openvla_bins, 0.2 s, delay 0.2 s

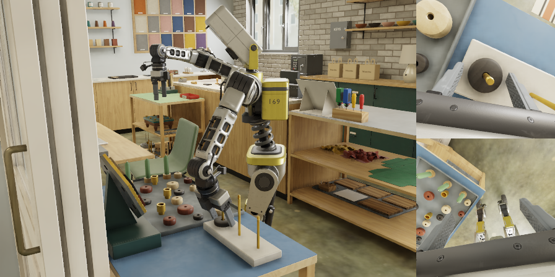R -224 -199 1897, 3 97 23, 19 -23 95, 110. L 47 258 1307, 34 81 48, 66 16 -73, 73. Base. Camera 1417, -3 -97 -23

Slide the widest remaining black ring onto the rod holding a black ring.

128 128 128 128 128 128 255 98 115 132 127 127 126 156 128 128 128
